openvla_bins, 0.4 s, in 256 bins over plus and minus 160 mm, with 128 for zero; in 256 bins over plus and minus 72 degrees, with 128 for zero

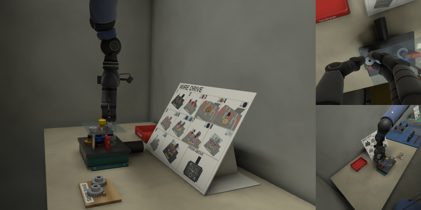R -183 41 1011, -3 99 13, 6 14 -99, 14, tips 0 -19 176, 15 17 177, -15 19 177. Camera 323, 3 -99 -14

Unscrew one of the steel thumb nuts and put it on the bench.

126 128 127 130 54 117 0 128 128 128 128 128 128 128 128 128
